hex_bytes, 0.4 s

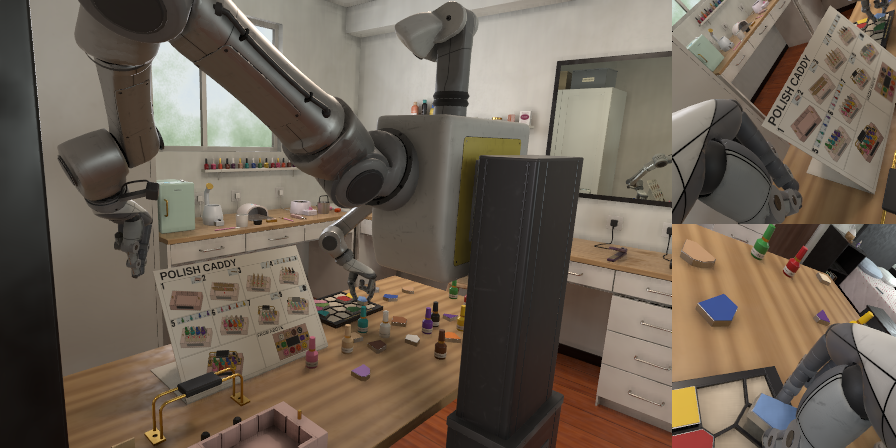R 109 533 1443, 2 100 0, 100 -2 -3, 14, tips 15 28 134, 16 69 135, 7 49 68, -11 46 61. L -356 249 791, 0 100 3, 6 3 -100, 0, tips 17 -41 133, 19 -54 135, 7 -47 74, -11 -44 65. Base. Camera 579, 1 19 98, 100 -3 0

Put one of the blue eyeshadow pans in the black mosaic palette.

7FB7F5810800800800FFF7F3800800800800800800800800800800800800800800800800800FFF800800800800800800800800800800800800800800800
